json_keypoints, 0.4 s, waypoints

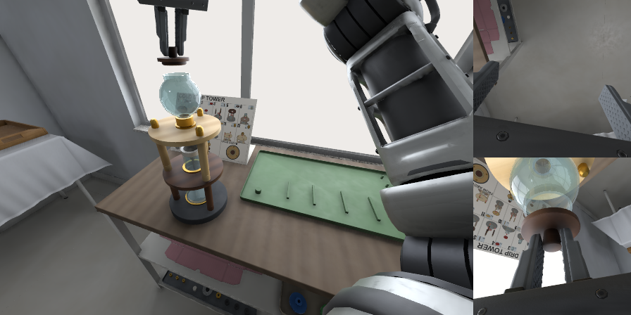R 523 -135 461, 49 6 -87, -13 99 -1, 20. L 308 274 470, 0 -1 -100, -34 94 -1, 110. Base. Head -31 35. Camera 116 -45 464, 71 -42 -57, -51 -86 0
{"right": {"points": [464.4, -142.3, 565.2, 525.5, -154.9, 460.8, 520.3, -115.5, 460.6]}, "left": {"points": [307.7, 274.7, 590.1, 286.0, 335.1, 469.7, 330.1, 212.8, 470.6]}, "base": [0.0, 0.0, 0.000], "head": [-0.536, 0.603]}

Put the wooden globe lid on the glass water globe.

{"right": {"points": [464.2, -142.3, 560.1, 524.5, -149.1, 455.6, 520.8, -120.9, 455.5]}, "left": {"points": [307.3, 274.7, 590.3, 285.6, 335.0, 469.8, 329.7, 212.8, 470.7]}, "base": [0.0, 0.1, 0.000]}
